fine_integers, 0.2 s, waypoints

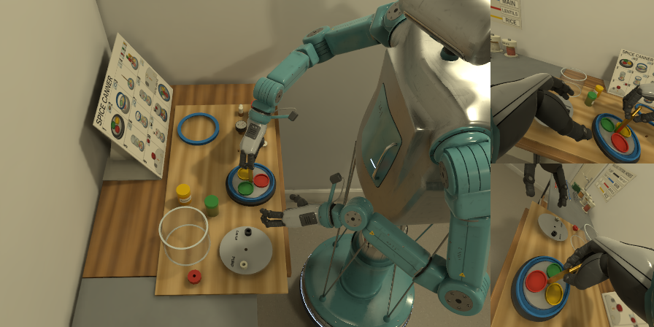R 444 -79 121, 5 2 -100, 53 85 4, 5, tips 13 37 124, 24 56 125, 6 57 125. L 376 93 152, 41 -71 -57, -86 -50 0, 80, tips 15 0 125, 21 -94 126, 4 -94 125. Base. Camera 478 749 1180, -1 -62 -79, -100 3 -1
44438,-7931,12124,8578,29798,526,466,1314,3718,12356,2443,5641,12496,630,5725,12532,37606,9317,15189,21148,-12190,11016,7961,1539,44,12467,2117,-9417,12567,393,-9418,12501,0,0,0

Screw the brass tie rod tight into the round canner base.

44419,-7866,12090,18033,25055,326,0,1807,5342,11740,2214,4773,12162,525,4745,12045,37651,9319,15200,21155,-12184,11016,7942,1461,50,12423,2114,-9435,12565,392,-9351,12501,-14,23,1
